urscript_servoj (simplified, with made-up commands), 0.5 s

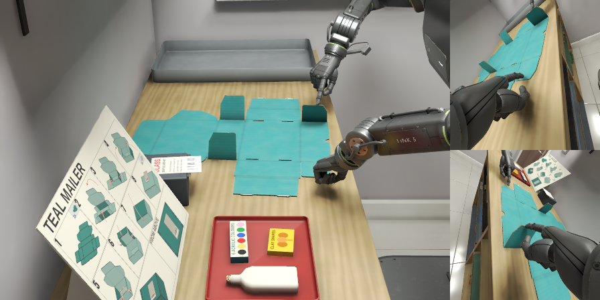R joints 61 72 -82 139 53 -50 27, 371 -155 65, 0 0 -100, 67 74 0, 0, tips 28 66 80, 37 109 91, 4 34 54, -8 32 49, -19 31 46. L joints 71 82 -102 121 81 -29 -15, 397 266 7, 0 0 -100, -62 79 0, 0, tips 28 -65 80, 36 -110 90, 4 -34 54, -8 -31 50, -19 -31 45. Torso joints 680. Camera 570 1424 719, 5 -88 -46, -100 -5 -3
right: servoj([1.0573, 1.2526, -1.4298, 2.4323, 0.9207, -0.8717, 0.4722])
right: rq_move(255)
right: set_thumb([0.028, 0.066, 0.080])
right: set_index([0.037, 0.109, 0.091])
right: set_middle([0.004, 0.034, 0.054])
right: set_ring([-0.008, 0.032, 0.049])
right: set_little([-0.019, 0.031, 0.046])
left: servoj([1.2467, 1.4309, -1.7790, 2.1141, 1.4087, -0.5116, -0.2688])
left: rq_move(255)
left: set_thumb([0.028, -0.065, 0.080])
left: set_index([0.036, -0.110, 0.090])
left: set_middle([0.004, -0.034, 0.054])
left: set_ring([-0.008, -0.031, 0.050])
left: set_little([-0.019, -0.031, 0.045])
set_torso([0.680])

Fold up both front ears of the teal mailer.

right: servoj([1.0029, 0.9955, -1.4978, 2.3218, 0.7342, -0.9099, 0.5594])
right: set_index([0.027, 0.094, 0.101])
right: set_ring([-0.008, 0.032, 0.050])
left: servoj([1.2452, 1.4315, -1.7803, 2.1141, 1.4097, -0.5090, -0.2740])
left: set_thumb([0.028, -0.065, 0.079])
left: set_index([0.024, -0.094, 0.101])
left: set_ring([-0.008, -0.032, 0.050])
set_torso([0.681])
